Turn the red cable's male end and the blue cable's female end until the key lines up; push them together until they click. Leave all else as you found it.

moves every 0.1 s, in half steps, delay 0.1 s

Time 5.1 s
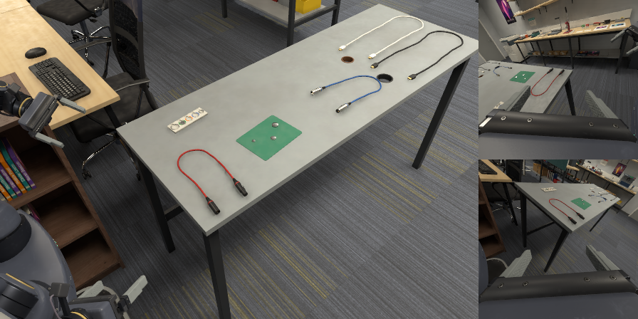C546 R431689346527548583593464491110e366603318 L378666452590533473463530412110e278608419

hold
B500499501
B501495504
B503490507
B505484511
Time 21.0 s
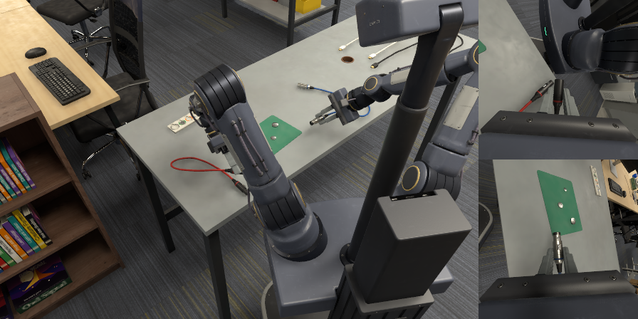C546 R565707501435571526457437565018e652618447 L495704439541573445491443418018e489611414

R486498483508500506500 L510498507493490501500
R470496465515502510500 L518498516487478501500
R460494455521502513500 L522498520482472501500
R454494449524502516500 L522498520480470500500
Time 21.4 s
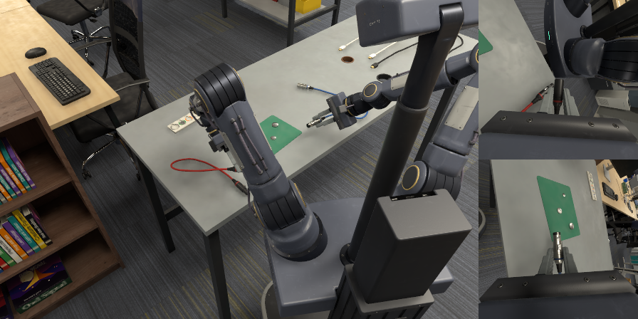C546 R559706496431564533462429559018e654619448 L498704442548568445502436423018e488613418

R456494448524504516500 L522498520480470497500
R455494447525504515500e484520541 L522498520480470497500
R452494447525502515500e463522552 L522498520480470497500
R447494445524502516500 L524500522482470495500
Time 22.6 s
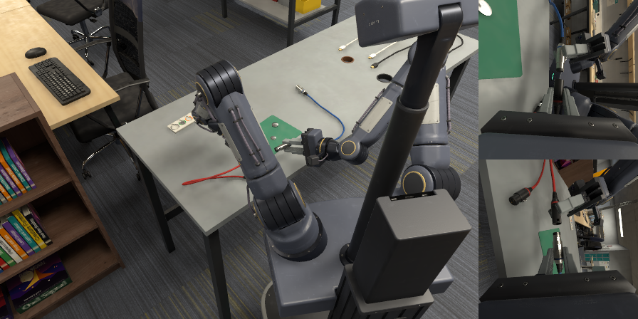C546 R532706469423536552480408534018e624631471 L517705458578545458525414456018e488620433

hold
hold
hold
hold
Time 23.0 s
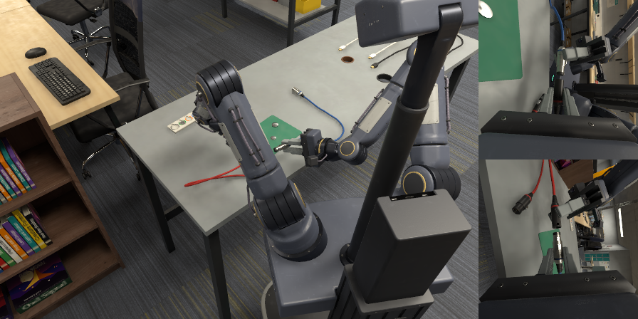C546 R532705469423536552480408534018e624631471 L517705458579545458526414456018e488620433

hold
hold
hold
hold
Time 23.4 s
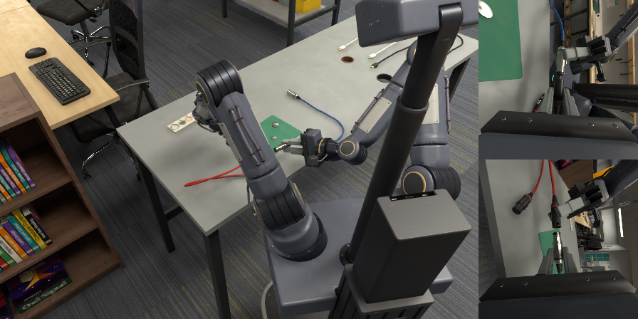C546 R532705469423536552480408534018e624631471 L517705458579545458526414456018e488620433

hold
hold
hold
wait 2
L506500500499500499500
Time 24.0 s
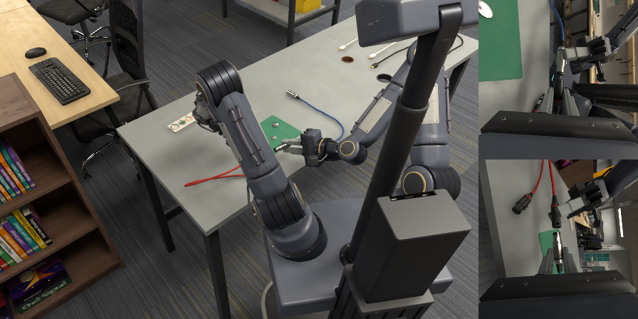C546 R532705469423536552480408534018e624631471 L517705458579545458526414456018e488620433

L510500502496500496500
L513500502
L511498503
L511498503
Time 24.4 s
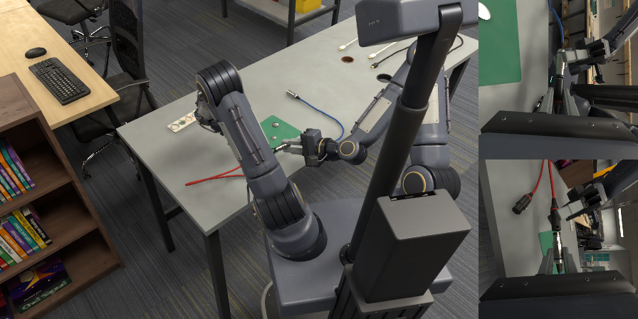C546 R532705469423536552480408534018e624631471 L519706459580543457524413457018e488621435

L511498503
L511498503
L513498505
L513500505
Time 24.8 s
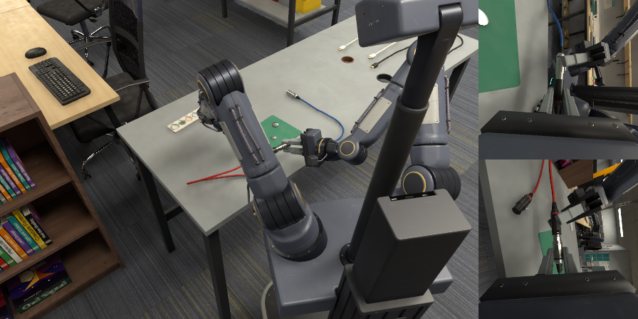C546 R532705469423536552480408534018e624631471 L521706460579543457524413457018e488621436

L510500504
L513498505
L514498506
L517498506
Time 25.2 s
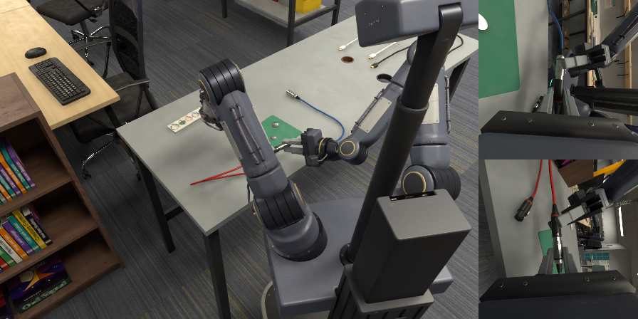C546 R533705469424536553480408534018e624631471 L522706461579543457524413457018e489621436

L517498506
L518498507
L517500506
L518498507
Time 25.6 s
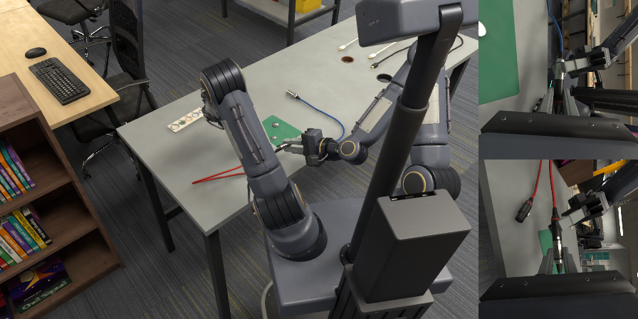C546 R533706470424536554480408534018e624631471 L524706462579543456524413457018e490621437

R500498497500500500500 L500498497
hold
hold
hold
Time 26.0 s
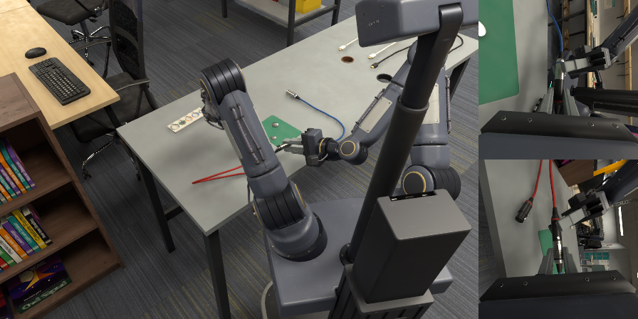C546 R533706469424536553480408534018e624631471 L524706462579543457524413457018e489621437

hold
hold
L499498496
L494498494
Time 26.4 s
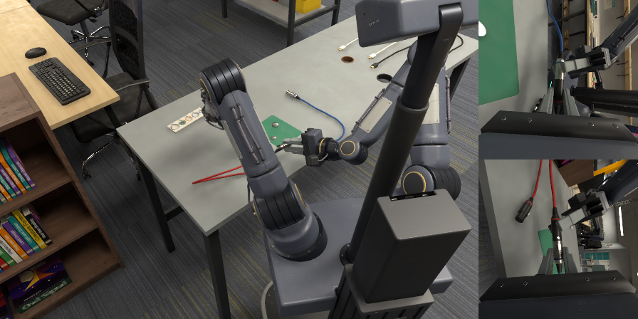C546 R533706469424536553480408534018e624631471 L524706462579543457524413457018e489621437

L494498494
hold
hold
hold
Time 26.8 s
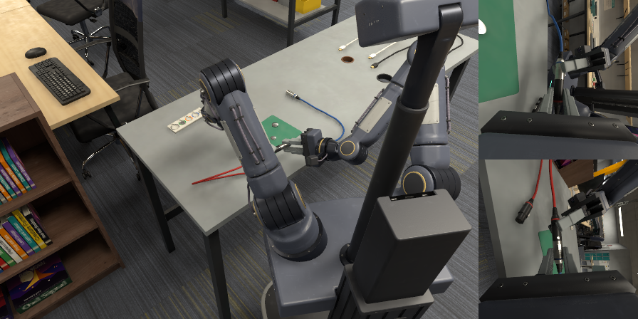C546 R532705469423536553480408534018e624631471 L523706461580543457524413457018e489621436

hold
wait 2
L501500499500500500524
L504500502
L504498502
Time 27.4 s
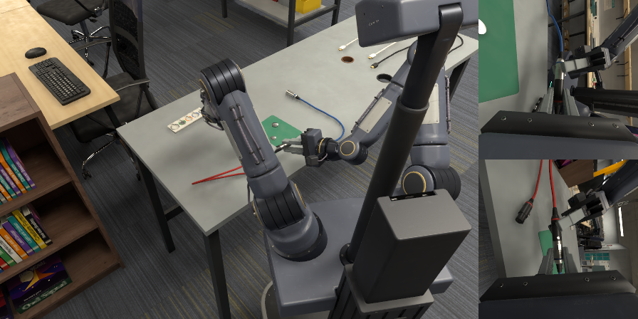C546 R533706469423537553480408534018e624631471 L524706462580543457524413457018e489621437

L500494503
L490480518
L478464538504500502500
L471452542514500509500
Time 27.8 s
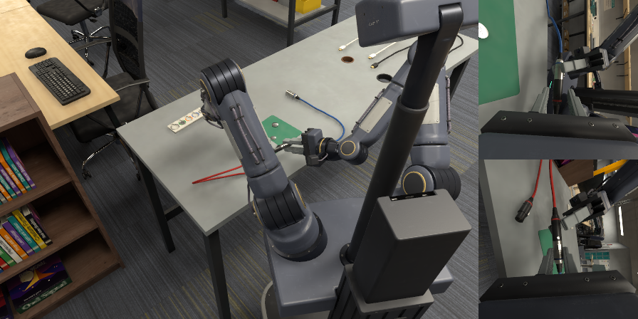C546 R533706470424537554480408535018e624631471 L522703465580543457524413457042e489621437

L468446536525500515500
R501502499492502497500 L471452522531500518500
R501508499482502493500 L476458515532500519500
R501510501476504490500 L477462511532500519500
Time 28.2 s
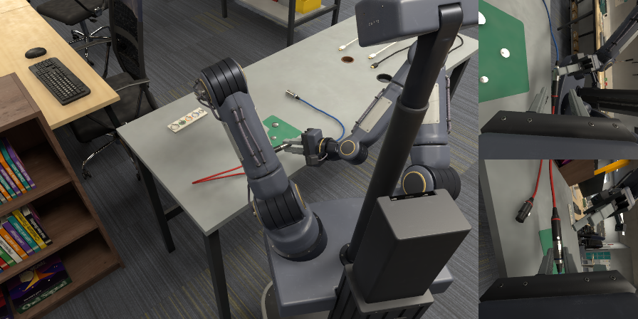C546 R533706470425540553479410539018e626629469 L515692472574559467533426442042e491615426

R503512500471506487500 L479462509532500519500
R503512500468506487500 L479464509532500519500
R503512497468506487500 L483468508528500518500
R503514500466506485500 L486472508522502515500
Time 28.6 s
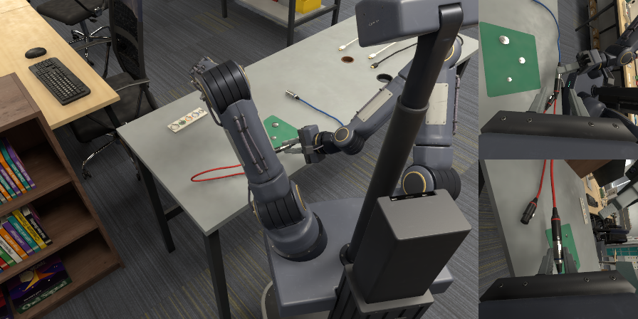C546 R533709470432558544473424559018e629623463 L510685475564575483542447426042e492610414

R501514499468504487500 L489478505515502510500
R504512499468504487500 L494488503510500504500
R504512499468506487500e488476470
R501510499469506488500e494496497
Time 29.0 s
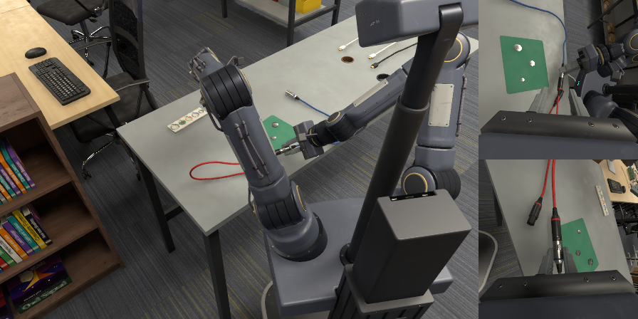C546 R533712470440574530469444576018e627617455 L508681476559580491545458421042e493609410

R501512499469506488500e508522528
R503514497468506487500
R503516494468506487500
R504514493471504489500
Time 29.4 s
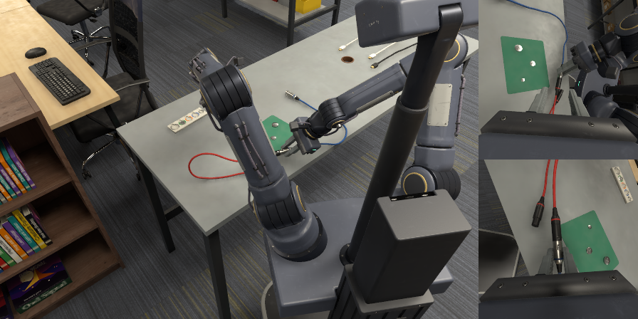C546 R533715470449585514468467589018e629624464 L508681476560580491545458421042e493609410

R503514494473504490500
R502512496476504490500
R502512496478502491500
R503512497482502493500
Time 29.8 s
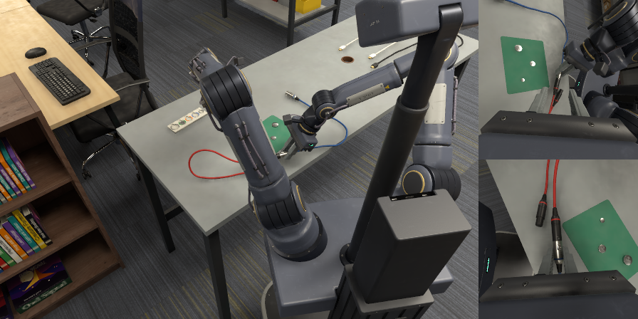C546 R533719470456590498469487594018e630632472 L508681476560580491545458421042e493609410

R503514497486502494500
R503512497490502496500
R501508499492502497500
R503504497
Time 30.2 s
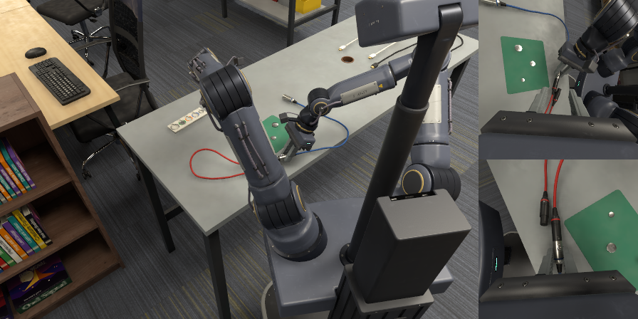C546 R534721469460591489470498596018e629637475 L508681476560580491545458421042e493609410

hold
R501498499
hold
hold
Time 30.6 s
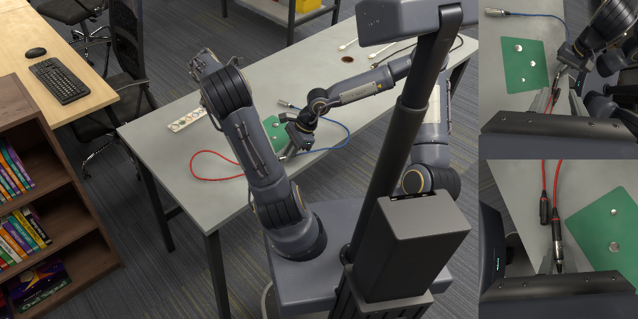C546 R534722469460591488471500596018e629637476 L508681476560580491545458421042e493609410

hold
hold
hold
hold
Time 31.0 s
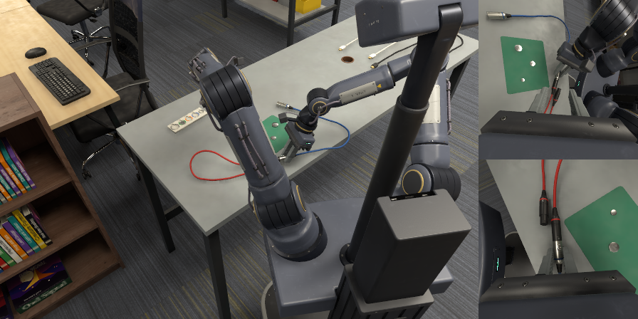C546 R534722469460591488471500596018e629637476 L508681476560580491545458421042e493609410

hold
hold
R501500499500500500524
hold
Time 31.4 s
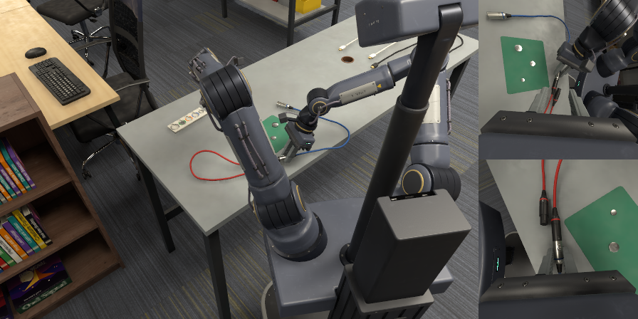C546 R534722469460591488471500596018e629637476 L508681476560580491545458421042e493609410

hold
hold
hold
hold
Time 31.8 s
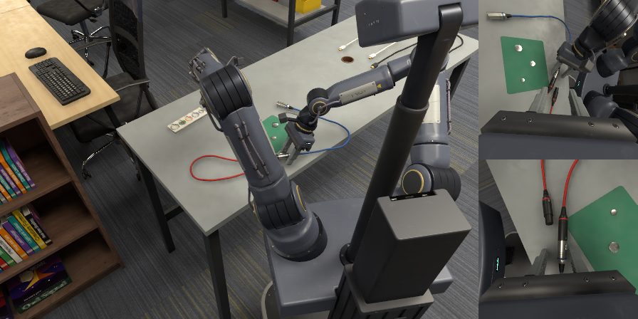C546 R534722469460591488471500596042e629637476 L508681476560580491545458421042e493609410

R501496499
R508478500
R516454502
R523432503
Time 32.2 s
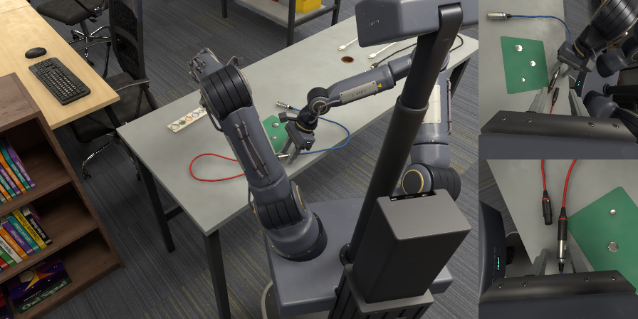C546 R535719470460591488471500596042e632635474 L508681476560580491545458421042e493609410

R527422508
R527422508
R527428505
R523440503 L501498499
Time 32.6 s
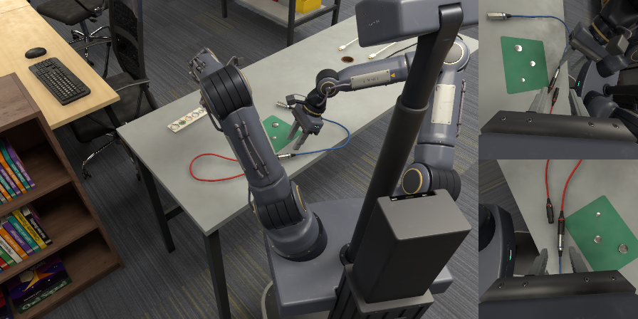C546 R540703471460591488471500596042e640630468 L508681476560580491545458421042e493609410

R517452503
R510470502
hold
hold
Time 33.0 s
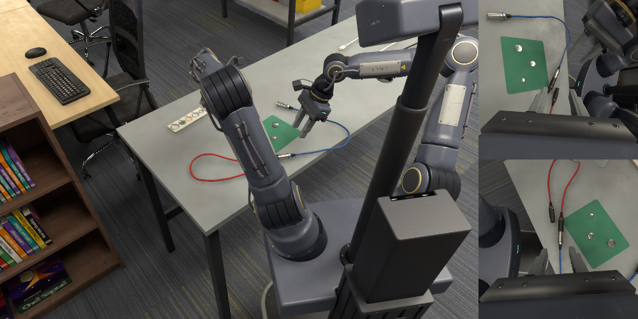C546 R543694472460591488471500596042e643629465 L508681476560580491545458421042e493609410

hold
hold
hold
hold
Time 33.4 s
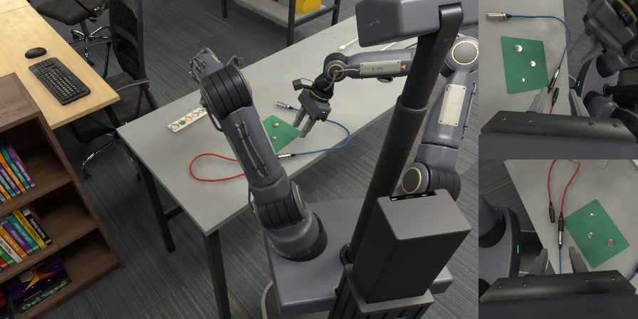C546 R543694472460591488471500596042e643629465 L508681476560580491545458421042e493609410

hold
hold
hold
hold
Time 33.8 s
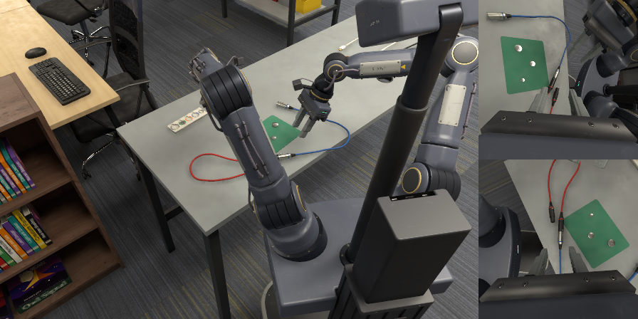C546 R543694472460591488471500596042e643629465 L508681476560580491545458421042e493609410

done
